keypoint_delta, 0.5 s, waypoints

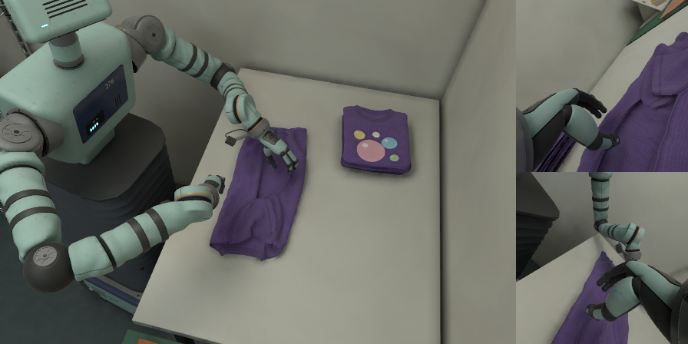R -109 917 635, 5 99 16, 28 -17 94, 35, tips 12 15 104, 18 63 105, 3 63 105. L 71 965 774, 26 95 -17, -79 31 53, 41, tips 12 -13 104, 18 -66 105, 3 -66 105. Base. Camera 1018, 0 79 62, 100 0 0

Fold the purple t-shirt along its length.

R499499497498501496501499504t500500500i500500500m500500500 L499509496503500498508494493t500500500i500499500m500500500 B500500500
